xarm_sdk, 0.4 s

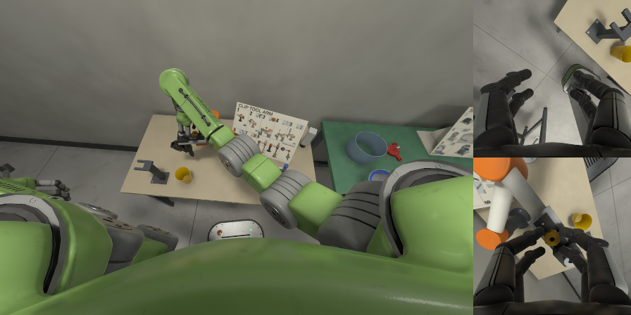R 543 152 1081, -1 0 -100, -81 58 1, 23, tips 19 -20 147, 18 20 146, -18 20 147, -18 -20 146. L 267 616 1119, 1 0 -100, 44 -90 0, 65, tips 18 40 146, 18 -40 146, -18 -40 146, -18 40 146. Base. Camera 97 -2 1668, 45 -4 -89, -9 -100 0
right.set_servo_cartesian([543.4, 152.4, 1081.3, 179.6, -0.1, -125.7])
right.set_gripper_position(156)
right.move_thumb(18.7, -19.5, 146.6)
right.move_index(18.4, 19.6, 146.4)
right.move_middle(-18.4, 19.6, 146.6)
right.move_ring(-18.4, -20.2, 146.3)
left.set_servo_cartesian([266.6, 615.9, 1119.0, -179.9, -0.4, 26.3])
left.set_gripper_position(436)
left.move_thumb(18.4, 40.3, 146.2)
left.move_index(18.4, -40.5, 146.3)
left.move_middle(-18.4, -40.4, 146.2)
left.move_ring(-18.4, 40.1, 146.5)
base.move(0.0, 0.0, 0.0)

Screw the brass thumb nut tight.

right.set_servo_cartesian([543.4, 152.0, 1081.4, 179.7, 0.0, -75.1])
right.set_gripper_position(155)
right.move_thumb(18.7, -19.3, 146.5)
right.move_index(18.4, 19.6, 146.3)
right.move_middle(-18.4, 19.9, 146.6)
right.move_ring(-18.4, -20.0, 146.3)
left.set_servo_cartesian([266.5, 615.7, 1119.1, -179.9, -0.4, 26.3])
left.set_gripper_position(440)
left.move_thumb(18.4, 40.7, 146.2)
left.move_index(18.4, -40.7, 146.3)
left.move_middle(-18.4, -41.3, 146.2)
left.move_ring(-18.4, 40.8, 146.5)
base.move(0.1, -0.1, 0.0)
